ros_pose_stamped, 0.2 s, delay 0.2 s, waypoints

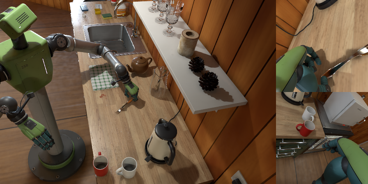R 497 -251 253, 0 0 -100, 98 21 0, 96, tips 15 -12 123, 21 106 124, 4 106 125, -13 107 122, -28 104 102. L 554 375 26, 0 3 -100, -100 1 0, 18, tips 17 -24 107, 17 -70 108, 7 -43 74, -9 -40 66, -21 -39 59. Camera 1114 -465 1177, -36 59 -73, 80 59 9
right_pose: {position: {x: 0.4974, y: -0.2513, z: 0.2526}, orientation: {x: 0.630, y: 0.777, z: 0.000, w: 0.001}}
right_gripper: {position: 0.0960}
right_thumb: {thumb_x: 0.0149, thumb_y: -0.0120, thumb_z: 0.1231}
right_index: {index_x: 0.0211, index_y: 0.1057, index_z: 0.1242}
right_middle: {middle_x: 0.0039, middle_y: 0.1063, middle_z: 0.1253}
right_ring: {ring_x: -0.0125, ring_y: 0.1067, ring_z: 0.1216}
right_little: {little_x: -0.0281, little_y: 0.1044, little_z: 0.1022}
left_pose: {position: {x: 0.5536, y: 0.3749, z: 0.0261}, orientation: {x: -0.702, y: 0.712, z: 0.013, w: 0.010}}
left_gripper: {position: 0.0179}
left_thumb: {thumb_x: 0.0172, thumb_y: -0.0239, thumb_z: 0.1066}
left_index: {index_x: 0.0173, index_y: -0.0700, index_z: 0.1078}
left_middle: {middle_x: 0.0067, middle_y: -0.0435, middle_z: 0.0737}
left_ring: {ring_x: -0.0095, ring_y: -0.0399, ring_z: 0.0656}
left_little: {little_x: -0.0208, little_y: -0.0386, little_z: 0.0593}

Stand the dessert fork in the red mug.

right_pose: {position: {x: 0.4968, y: -0.2507, z: 0.2529}, orientation: {x: 0.630, y: 0.777, z: -0.001, w: 0.002}}
left_pose: {position: {x: 0.5536, y: 0.3749, z: 0.0121}, orientation: {x: -0.705, y: 0.710, z: 0.005, w: 0.001}}
left_index: {index_x: 0.0173, index_y: -0.0701, index_z: 0.1077}
left_middle: {middle_x: 0.0067, middle_y: -0.0435, middle_z: 0.0738}
left_ring: {ring_x: -0.0095, ring_y: -0.0398, ring_z: 0.0656}
left_little: {little_x: -0.0206, little_y: -0.0387, little_z: 0.0593}
